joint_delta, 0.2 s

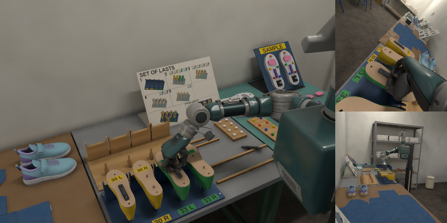R joints 72 -9 -88 81 84 -56 -16, 350 329 114, -6 0 -100, -22 98 2, 4, tips 18 33 106, 18 60 108, 7 45 63, -10 42 56, -22 42 51. Torso joints 715. Base. Camera -438 536 880, 82 -19 -53, -25 -97 -3

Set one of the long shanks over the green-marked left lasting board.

R495499497496498503496496t501506497i501494497m500500500r500500500l500500500 B500500500
